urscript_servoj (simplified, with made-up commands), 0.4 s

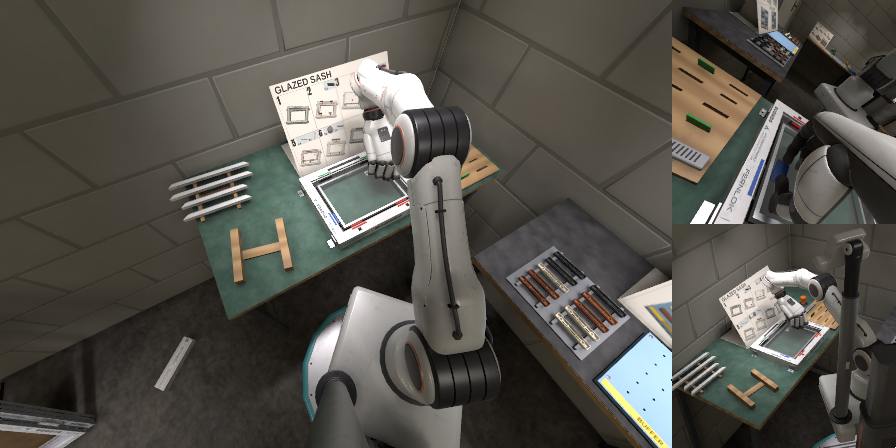R joints -26 52 62 -54 126 120, 600 206 35, 1 1 -100, -74 -67 -1, 8, tips 24 46 155, 25 89 158, 9 62 105, -14 57 94, -30 56 85. Torso joints 470. Base. Camera 4 179 698, 46 15 -87, 32 -95 0
servoj([-0.4615, 0.9016, 1.0853, -0.9487, 2.2072, 2.1027])
rq_move(239)
set_thumb([0.024, 0.046, 0.155])
set_index([0.025, 0.089, 0.158])
set_middle([0.009, 0.062, 0.105])
set_ring([-0.014, 0.057, 0.094])
set_little([-0.030, 0.056, 0.085])
set_torso([0.470])
set_base([0.000, 0.000, 0.0000])

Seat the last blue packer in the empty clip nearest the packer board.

servoj([-0.4644, 0.8974, 1.0746, -0.9666, 2.2304, 2.0797])
rq_move(223)
set_thumb([0.024, 0.038, 0.155])
set_index([0.024, 0.096, 0.156])
set_ring([-0.015, 0.057, 0.094])
